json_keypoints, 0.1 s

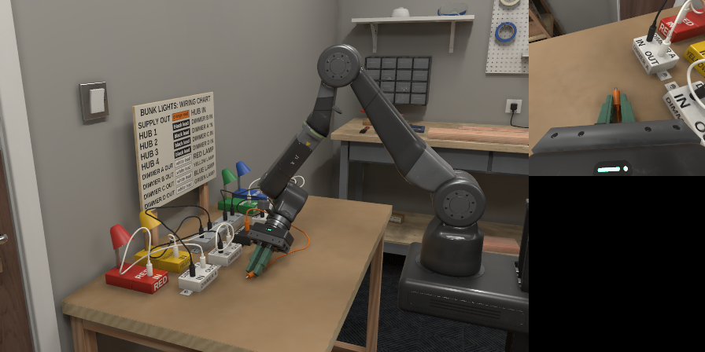R 521 197 17, 19 73 -66, 97 -25 0, 12. Base. Camera 81 1183 567, 37 -89 -27, -92 -38 -1
{"arm": {"points": [498.6, 109.6, 95.8, 505.5, 200.9, 16.5, 537.0, 192.7, 16.5]}, "base": [0.0, 0.0, 0.000]}

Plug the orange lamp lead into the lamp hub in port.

{"arm": {"points": [502.3, 108.6, 124.6, 514.1, 196.3, 42.9, 533.6, 191.6, 43.1]}, "base": [0.1, -0.2, 0.000]}
